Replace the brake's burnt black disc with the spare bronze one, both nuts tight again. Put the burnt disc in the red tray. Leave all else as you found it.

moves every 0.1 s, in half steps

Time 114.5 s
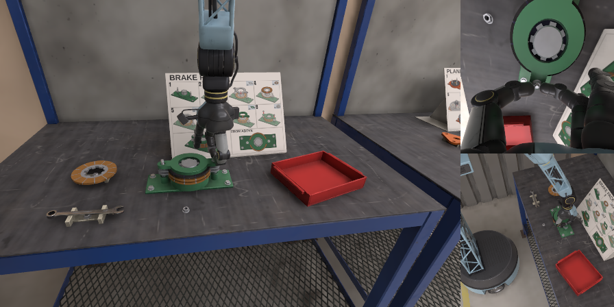C530 R494595406501600501464500593008t500483657i530604672m500514661r470597675e490425350

R503502494498510501500t500501500i500499501m500493497r500499500
R502502495498526501500t500500501i500501499m500499500r500501500
R500502496500552500500t500499500i500502499m500501500
R500502496500582500500
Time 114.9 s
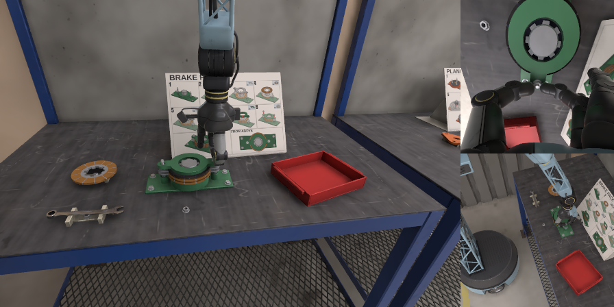C530 R495595406500600500480500598009t500483657i530603672m500515662r470597675e488424351

R499502498500602500500t500498500m500501500
R502500499500608500500t500498500m500501500
R500500500500606500500t500495500m500505500
R499500498500606500500t500497500e461498517
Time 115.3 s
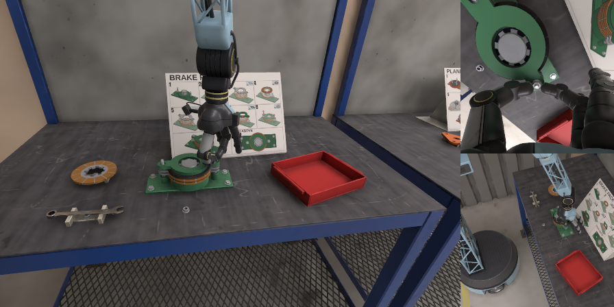C530 R495595405500600500551500586014t500480657i530604672m500517661r470597675e479423355

R497500499500604500500
R499500498500604500500
R498500501500604500500t500504501i500520485m500494499r500528481
R500500500500606500500t500506501
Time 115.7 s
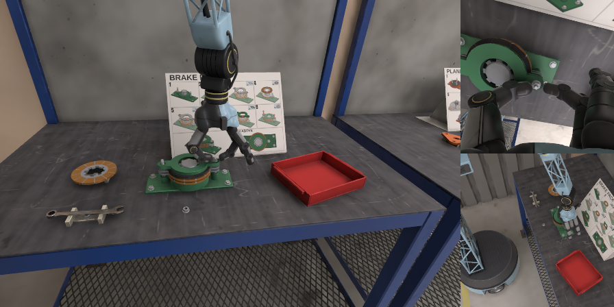C530 R494595405500600500596500529017t500479657i530609669m500520661r470604672e471423358

R500500500500600500500m500494499r500521485
R500502500500590500500t500501499m500497498
R500502500500558500500t500502498i500499501m500493496r500498502
R500502500499508498500t500504496i500492506m500490494r500494506
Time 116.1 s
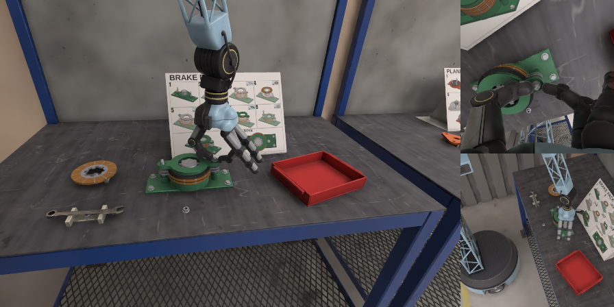C530 R494595405500600500595500469015t500480658i530623658m500519661r470624658e463424361

R500500500499458498500t500506496m500489494r500491508
R500500500500420500500t500506497i500492506r500492506
R500500500500400500500i500492505r500492506
R503500501500394500500t500505498i500492505m500494498r500492506
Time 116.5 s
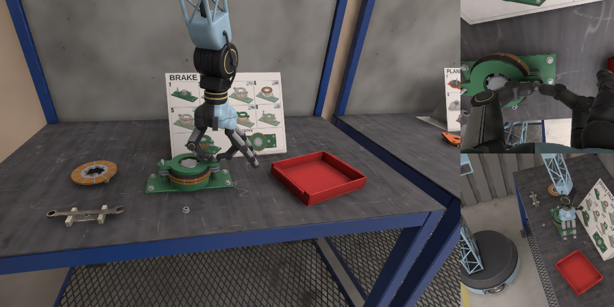C530 R494595406501600500599499514007t500482657i530613666m500512658r470614666e468423360

R502500499500394500500t500504499i500492505m500497499r500492505
R502502499500394500500t500502499i500494504m500498500r500496503e554500479
R502502499500394500500m500499500r500501499
R502502499498394501500i500499501
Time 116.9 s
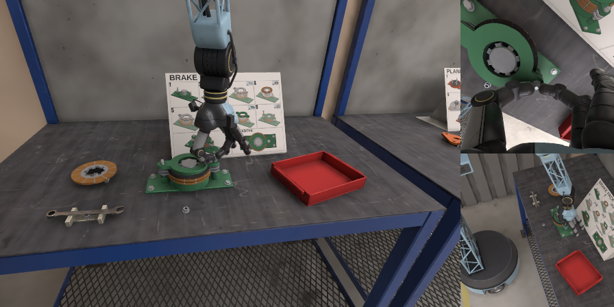C530 R494595406501600500563499578007t500483657i530605671m500513658r470609669e477423356

R501502497498394501500i500502499r500505496
R501502497500394500500t500502500i500503499m500497499r500508494
R501502497500400500500
R501502497498408501500t500502500i500501500m500495498
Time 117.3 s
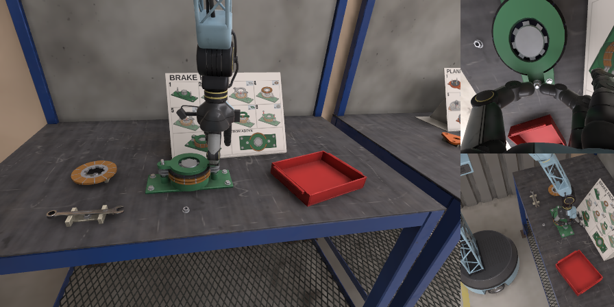C530 R494595406501600500503499600008t500483657i530608670m500514659r470609670e485424352

R499504498498442501500t500501500i500499500m500497499r500503498
R501502497500490500500t500499500m500499500r500499501
R501502497500540500500m500500499
R499502498500578500500t500498500m500501500
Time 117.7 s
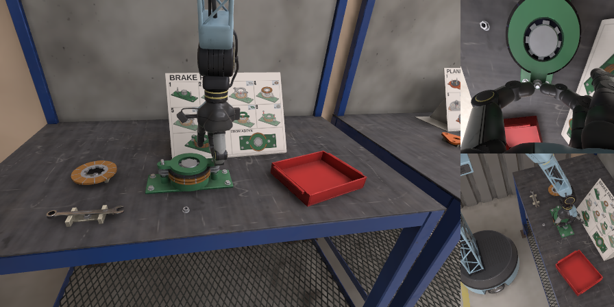C530 R495595406501600500480500598009t500483657i530607670m500515659r470609670e487424351

R499502498500600500500t500498500
R499500498500606500500t500498500m500502500
R499500498500606500500t500497500m500503500
R500500500500606500500m500503500
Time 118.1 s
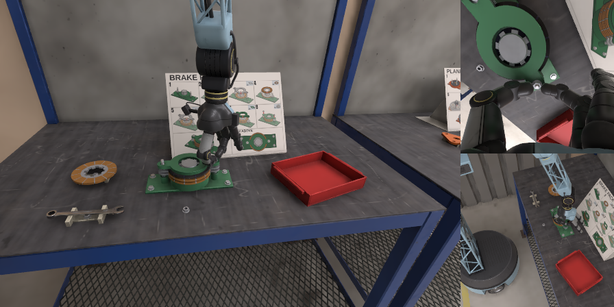C530 R494595405501600500550500586013t500481657i530607670m500517659r470609670e479423355

R500500500500606500500t500498500i500507496r500506496
R500500500500606500500i500511493r500509493e462498514
R497500499502604499500t500504501i500516488m500497501r500515488
R499500498500604500500t500505501m500496501
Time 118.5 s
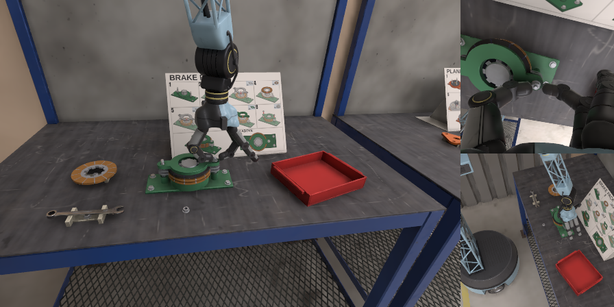C530 R494595405500600500596500529015t500480657i530618663m500519660r470615665e471423359

R500500500500600500500t500501501m500496501
R501500502500590500500t500499500m500495500
R501500502499556498500m500495500
R502500499499508498500t500500499m500499499
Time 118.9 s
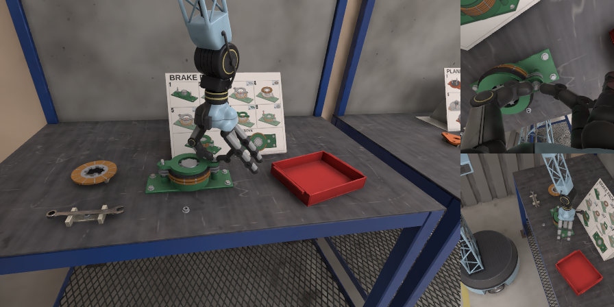C530 R494595405500600500595500469010t500480658i530624657m500513661r470624657e463424361

R500500500500458500500t500503499i500498501m500498498r500499501
R500500500500422500500t500505498i500493506m500494496r500495504
R500500500500400500500t500506497i500492506m500492495r500491508
R500500500500394500500i500492506m500492496
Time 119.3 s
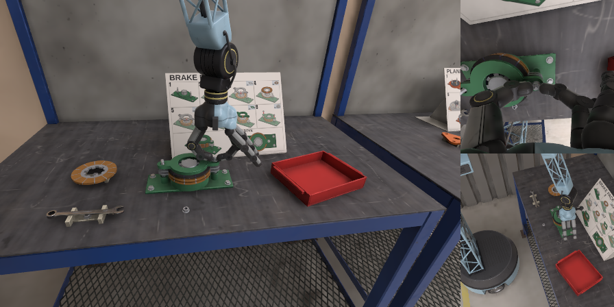C530 R494595406501600500599499514010t500481658i530619662m500514660r470620661e468423360

R500500500500394500500t500506497i500492506r500492506
R502500499500394500500i500492505r500492506e554500479
R501500497500396500500i500492505r500492505
R501500497501396502500i500492505r500493505
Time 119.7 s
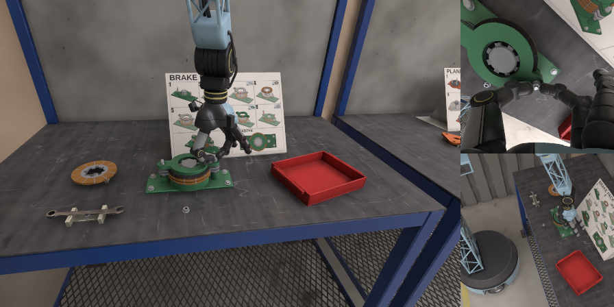C530 R494595406501600500563499578009t500481658i530609668m500514660r470610669e477423356

R501500497498396501500i500492505r500495503
R501500497498396501500i500492504r500496502
R501500497500400500500i500492504m500491495r500499500
R503500496500408500500i500493504r500497501
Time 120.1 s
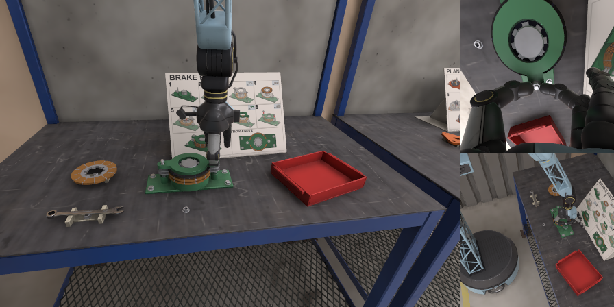C530 R494595406501600500494500600009t500482658i530599674m500514660r470604672e486424352

R503500496500434500500r500495502
R503500496498468501500
Rt500503499m500490495r500494503
hold
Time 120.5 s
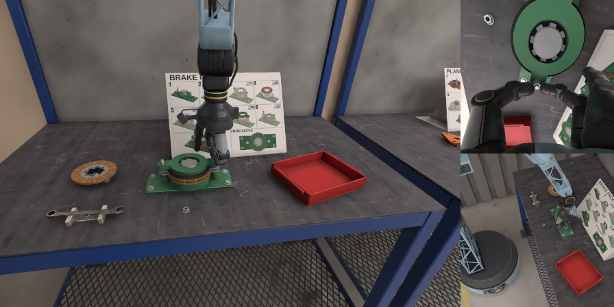C530 R494595406501600500464500593008t500483657i530595676m500515661r470599674e490425350

hold
R501502497500518500500t500502499m500495497r500499500
R501500497500538500500t500500499m500499500r500502499
R500500496500568500500t500499500m500501500
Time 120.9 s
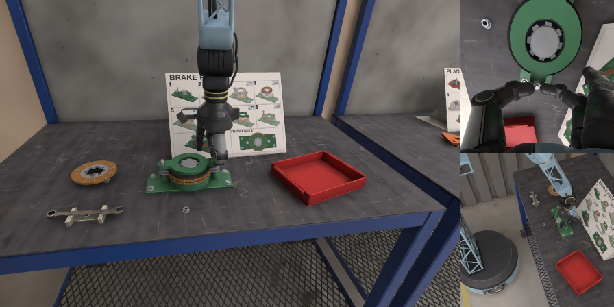C530 R494595406501600500475500597009t500483657i530595677m500515661r470596676e488425351

R498502497500592500500
R499502498500606500500t500498500m500501499
R500500500500608500500t500497500
R500498500500606500500t500496500m500503499
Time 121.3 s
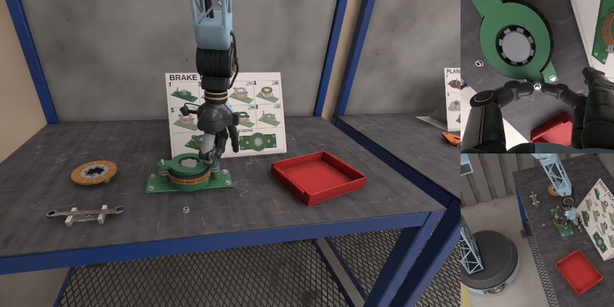C530 R494595405500600500542500591012t500481656i530595677m500517660r470598675e480423355

R498500501500604500500t500498500m500503500
R498500501500604500500t500498500i500511494r500510494
R498500501500606500500t500502501i500530480m500498500r500527482
R499500498500606500500t500505502m500495500e460502515
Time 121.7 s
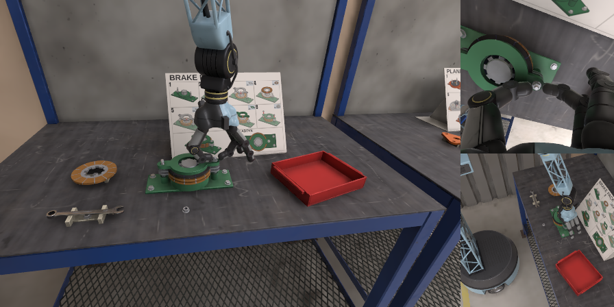C530 R494595406500600500593500537017t500479657i530607670m500519660r470610668e471423358

R499500498500602500500t500505501m500495500
R499500498499594498500t500499501m500495500
R501500502501578497500t500500499m500498499
R501502502502534499500t500503498i500497503m500496498r500498501
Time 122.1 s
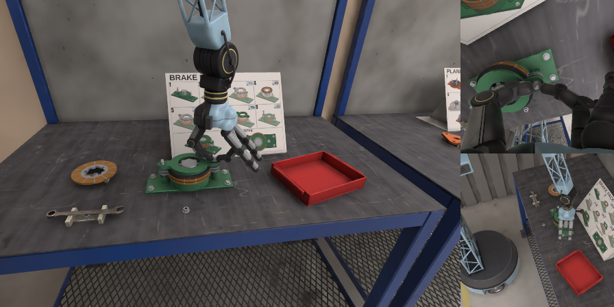C530 R494595405501600500596499472011t500481658i530624657m500515661r470624657e463424361

R500500500500484500500t500505497i500493506m500494496r500494505
R502500499500436500500t500505497i500493506m500492495r500493506
R500500500500408500500t500506497i500492506m500492496r500492506
R500500500500396500500i500492506r500492506
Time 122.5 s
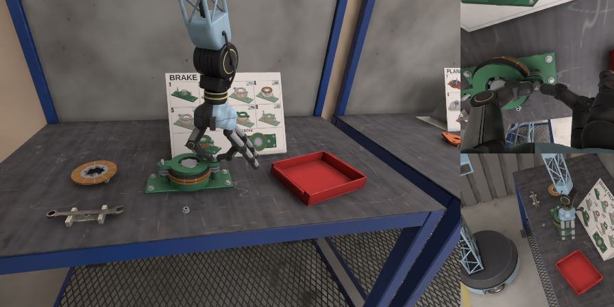C530 R494595406501600500600499504010t500481658i530617663m500515660r470617663e467423360

R500500500500394500500i500492506r500492506
R500500500500394500500i500492505r500492505e551500481
R500500500500394500500i500492505r500492505
R502500499500394500500i500492505r500492505
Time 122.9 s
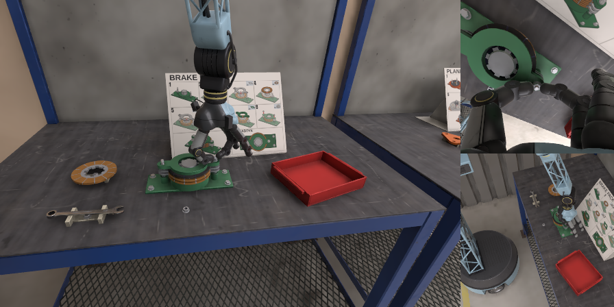C530 R494595406501600500570499572010t500482658i530607670m500515660r470607670e476423356

R501500497500396500500i500492505r500492504
R501500497500396500500
R501500497498398501500
R502500499498404501500r500495502
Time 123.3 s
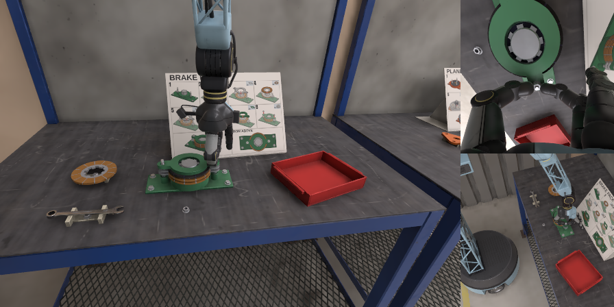C530 R494595406501600500503500600010t500482658i530599675m500515660r470599674e484424353

R502500499500422500500t500504498m500493497r500497501
R502500499500466500500t500501499m500498499r500500501
R502500499500516500500t500499500i500501500m500501500r500503499
R501500497500564500500
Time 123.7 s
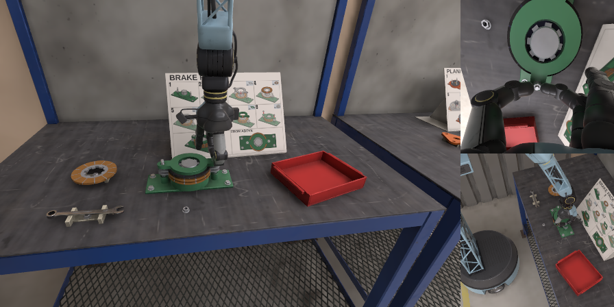C530 R494595406501600500475500597010t500482658i530600675m500516660r470598675e488424351

R501498497500592500500t500498500m500501500
R499498498500606500500t500498500i500499500m500501500
R500500500500606500500t500496500m500503500e463496516
R498500501500606500500t500497500
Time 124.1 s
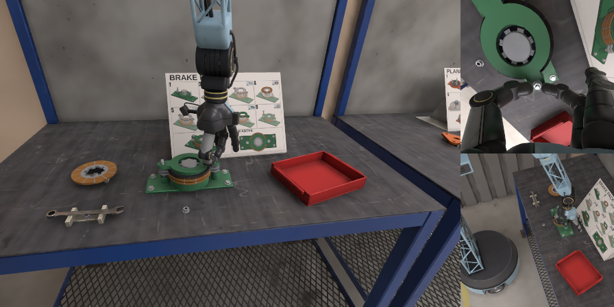C530 R494595405501600500542500591015t500480658i530599675m500518661r470599675e480423355

R500500500500606500500i500505497r500505497
R498500501500606500500i500515491r500515491
R499500498500604500500t500503500i500525482m500497499r500525483
R500500500502604499500t500506500i500520485m500494499
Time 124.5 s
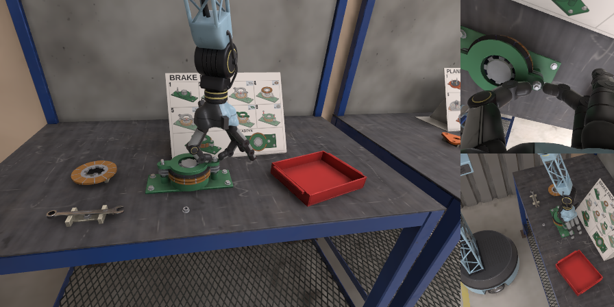C530 R494595405500600500593500537018t500478658i530613666m500519660r470614666e472423358

R500500500502602499500t500505500
R498500501500594500500t500499500m500495500
R500500500500578500500t500499500m500499500
R500502500500534500500t500501499i500498501m500497498r500499501
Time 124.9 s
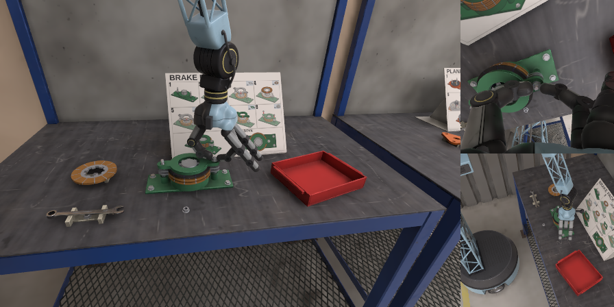C530 R494595406500600500596500472011t500480658i530625657m500515660r470625657e463423361

R499502498500484500500t500504498i500494505m500494496r500495504
R500500500500438500500t500505498i500493506m500492496r500491508
R500498500500408500500i500492506
R500498500500396500500t500506497i500492506m500491496r500492506
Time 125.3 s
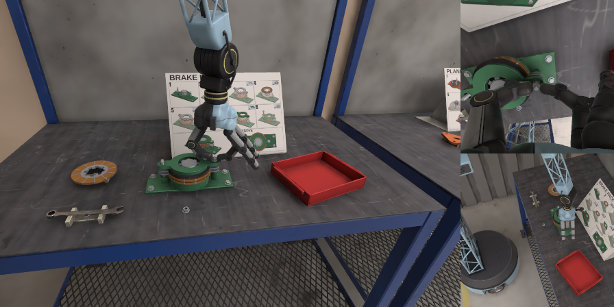C530 R494595405500600500600500504010t500481658i530617663m500515660r470617663e467423360

R500500500500394500500i500492506r500492506
R500500500500394500500i500492505r500492505e549500482
R499500498500394500500i500492505r500493505
R499500498500394500500i500492505r500495503
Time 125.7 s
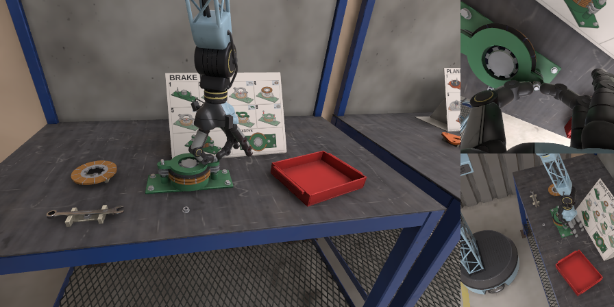C530 R494595406501600500570499572010t500481658i530607670m500515660r470608670e476423356

R499500498500396500500i500492505r500496502
R501500497500396500500i500492504r500499500
R501500497500398500500i500495502r500497501
R501500497500404500500i500497501r500495502
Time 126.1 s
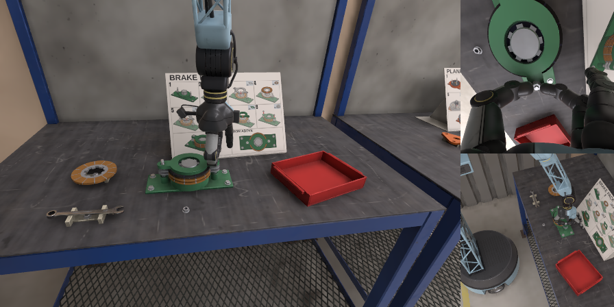C530 R494595406501600500503500600010t500481658i530598675m500515660r470604672e484424353

R501500497498418501500i500497501r500494503
R501500497498450501500r500494503
hold
hold
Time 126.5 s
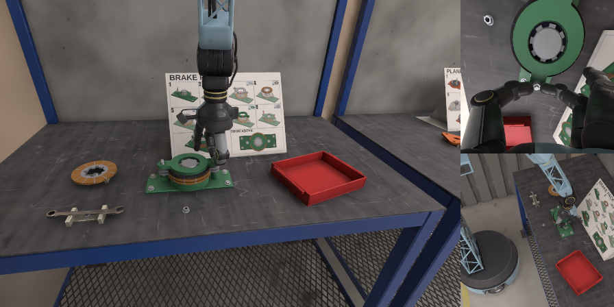C530 R494595406501600500464500593010t500481658i530595676m500515660r470597676e489425350

hold
R501500497500518500500t500503499m500495498
R501500497500538500500t500501500m500499500r500501500
R501500497500568500500t500499500m500501500e478494510
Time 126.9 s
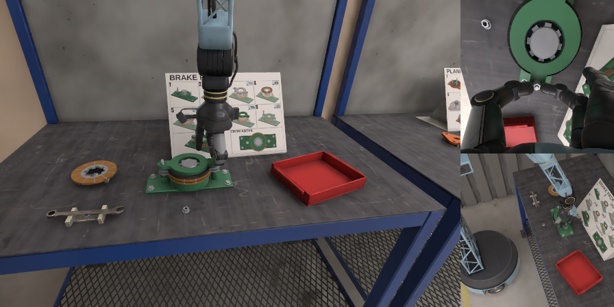C530 R494595406501600500475500597010t500482658i530595676m500515661r470596676e488424351

R501500497500592500500
R499500498500606500500t500498500m500501500
R498500501500608500500t500497500m500501500
R498500501500606500500t500496500m500503499
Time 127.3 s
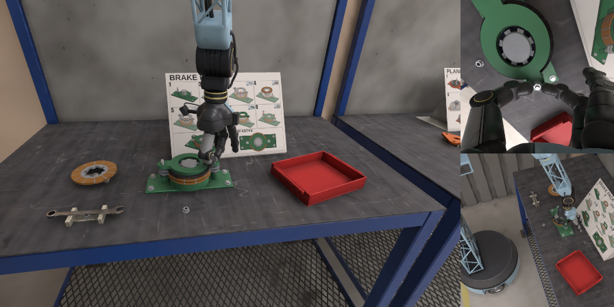C530 R494595406500600500542500591014t500480658i530595676m500517661r470597676e480423355

R500500500500604500500t500498500m500503499
R499500498500604500500i500511494r500510494
R499500498500606500500t500503500i500530481m500498500r500527481
R500500500500606500500t500506500m500495500
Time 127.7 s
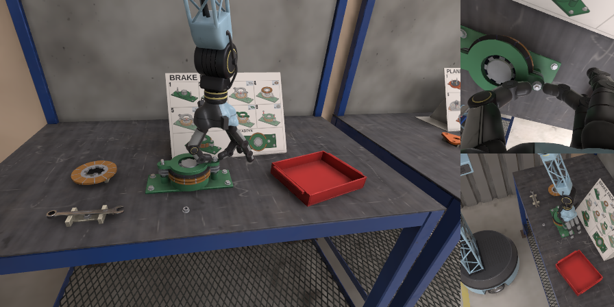C530 R494595405500600500593500537018t500478658i530608669m500519660r470608669e471423358

R500500500500602500500
R498500501500594500500t500504500m500495500r500506495
R500500500499578498500t500499499m500499499
R500500500499534498500t500501498i500499501m500496497r500498502
